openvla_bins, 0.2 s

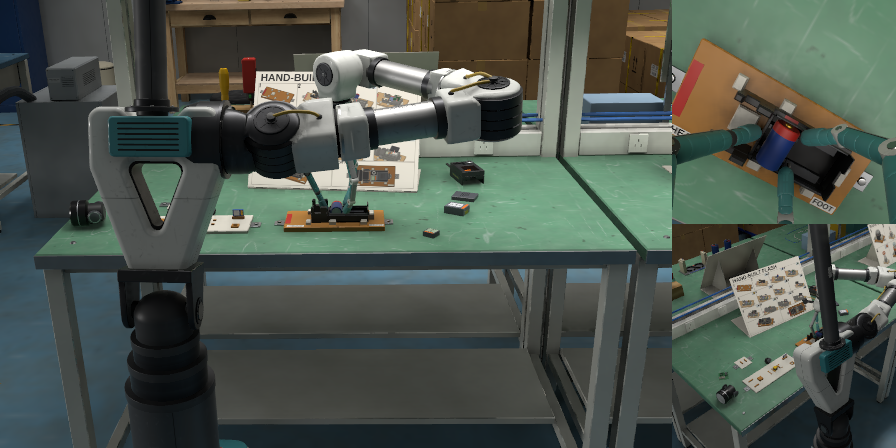R 8 -40 1678, 2 92 38, 100 -1 -3, 40, tips 0 -31 200, 20 13 198, -21 14 198. Base. Camera 1398, -2 -93 -35

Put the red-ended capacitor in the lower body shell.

128 126 127 128 128 128 74 128 129 128 130 129 129 127 128 129 128 128 128
